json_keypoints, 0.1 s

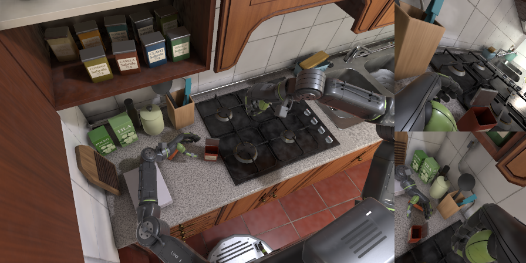R 495 -53 393, 3 2 -100, 86 50 3, 0, tips 15 41 124, 21 51 126, 4 50 125, -12 51 122, -28 53 109. L 590 103 92, -43 -82 -38, -88 47 0, 70, tips 15 -3 124, 21 -88 126, 4 -88 125, -12 -88 122, -27 -89 109. Camera 133 305 1015, 48 -22 -85, -37 -93 2
{"right": {"points": [491.5, -55.7, 512.9, 486.1, -58.4, 392.6, 503.4, -48.4, 393.3], "thumb": [14.5, 41.4, 124.1], "index": [21.0, 51.3, 125.7], "middle": [4.0, 49.7, 124.6], "ring": [-12.3, 50.9, 121.8], "little": [-27.8, 53.3, 109.4]}, "left": {"points": [641.1, 201.2, 137.9, 549.6, 123.9, 92.3, 629.5, 81.8, 92.6], "thumb": [15.2, -2.6, 124.0], "index": [20.9, -88.0, 125.8], "middle": [4.1, -87.8, 125.3], "ring": [-12.4, -88.3, 121.6], "little": [-26.9, -89.0, 109.2]}}

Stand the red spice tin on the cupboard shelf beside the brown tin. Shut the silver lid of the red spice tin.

{"right": {"points": [518.5, -45.2, 469.7, 513.2, -48.5, 349.4, 529.5, -36.8, 350.1], "thumb": [15.4, 43.4, 122.6], "index": [20.7, 48.0, 124.6], "middle": [4.2, 48.4, 124.2], "ring": [-12.3, 50.8, 121.9], "little": [-27.5, 53.9, 109.4]}, "left": {"points": [625.8, 169.8, 113.2, 536.8, 91.0, 67.8, 611.8, 51.6, 68.2], "thumb": [15.3, -7.6, 124.0], "index": [20.9, -85.0, 124.8], "middle": [4.1, -85.8, 125.3], "ring": [-12.4, -86.3, 121.6], "little": [-27.9, -88.0, 109.2]}}
